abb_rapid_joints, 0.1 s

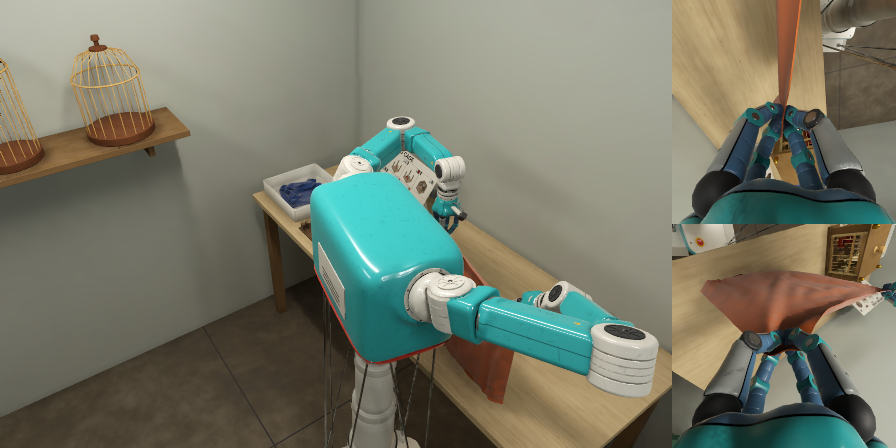R joints 96 88 -109 139 118 -29 -1, 299 -187 406, 1 64 -77, 70 54 47, 0, tips 0 -6 123, 6 0 125, 0 6 125, -8 0 125. L joints 74 58 -62 137 -87 91 -42, 299 175 408, 1 -4 -100, -71 -70 2, 0, tips 0 6 124, 8 0 124, 0 -7 124, -4 0 127. Torso joints 671. Base. Camera -420 -893 1353, 26 76 -59, 94 -34 -2
T_ROB_R: MoveAbsJ [95.9,88.5,-109.3,139.4,117.8,-29.3,-0.9], vmax, fine, tool0;
T_ROB_R: g_MoveTo 0.0;
T_ROB_R: Set_thumb [0.0,-6.2,122.6];
T_ROB_R: Set_index [6.2,0.0,124.6];
T_ROB_R: Set_middle [0.0,5.8,125.1];
T_ROB_R: Set_ring [-8.0,0.0,124.9];
T_ROB_L: MoveAbsJ [73.9,58.0,-62.0,136.9,-87.5,91.5,-41.7], vmax, fine, tool0;
T_ROB_L: g_MoveTo 0.0;
T_ROB_L: Set_thumb [0.0,6.0,124.1];
T_ROB_L: Set_index [8.2,0.0,124.4];
T_ROB_L: Set_middle [0.0,-6.6,124.3];
T_ROB_L: Set_ring [-4.5,0.0,127.1];
Set_torso [671.1];
Set_base [0.0,0.0,0.0];

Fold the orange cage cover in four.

T_ROB_R: MoveAbsJ [93.7,86.1,-108.3,135.8,119.3,-29.1,-3.4], vmax, fine, tool0;
T_ROB_R: Set_thumb [0.0,14.9,106.9];
T_ROB_R: Set_index [-26.9,0.0,95.3];
T_ROB_R: Set_middle [0.0,-28.6,96.0];
T_ROB_R: Set_ring [27.4,0.0,95.8];
T_ROB_L: MoveAbsJ [72.9,57.1,-63.3,133.9,-89.7,91.4,-44.3], vmax, fine, tool0;
T_ROB_L: Set_thumb [0.0,-20.1,105.8];
T_ROB_L: Set_index [-24.9,0.0,96.3];
T_ROB_L: Set_middle [0.0,26.9,96.2];
T_ROB_L: Set_ring [34.9,0.0,95.2];
